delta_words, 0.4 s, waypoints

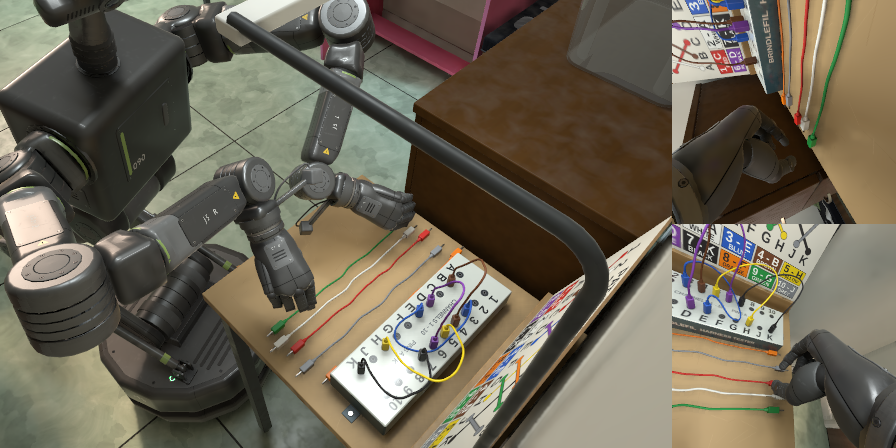R -53 780 460, 12 99 2, 44 -3 -90, 8, tips 15 30 125, 15 64 126, 6 43 74, -10 40 66, -22 39 60. L 135 845 705, 58 53 62, -69 -7 72, 8, tips 15 -31 124, 16 -64 126, 6 -43 74, -10 -40 66, -22 -39 59. Base. Camera 900, 0 79 62, 100 0 0

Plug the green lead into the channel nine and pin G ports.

R left 48 down 11 away 8 tipnear 2 ccw 8 tipleft 7 close 1t500500500i500500500m500500501r500500500l500500500 L right 0 open 1t500500500i500500500m500500500l500500500 B500500500
